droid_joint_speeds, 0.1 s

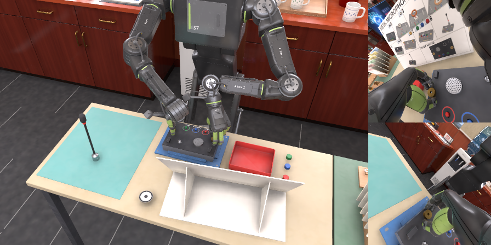R joints 77 1 -103 56 105 -104 -148, 430 -40 864, 0 -1 -100, -91 -42 0, 28, tips 16 25 124, 24 68 125, 6 68 125, -10 42 57, -22 42 52. L joints 46 31 -74 115 16 -108 104, 430 136 863, 0 0 -100, -81 -58 0, 27, tips 15 -25 124, 24 -68 125, 6 -67 125, -10 -42 56, -22 -42 51. Torso joints 472. Base. Camera 1281 319 1789, -68 -24 -69, -32 95 -2

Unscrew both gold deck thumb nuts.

[-0.10, 0.40, 0.32, 0.13, 0.39, 0.39, 1.23, 0.68, 0.000, 0.000, 0.000, 0.000, 0.000, 0.000, 0.000, 0.000, 0.000, 0.000, 0.015, -0.005, 0.000, 0.000, 0.000, 0.27, 0.64, -0.45, 0.44, 0.09, 1.20, -0.86, 0.68, 0.000, 0.000, 0.000, 0.000, 0.000, 0.000, 0.000, 0.000, 0.000, 0.000, 0.000, 0.000, -0.011, 0.002, -0.008, -0.001, 0.000, 0.000, 0.00]
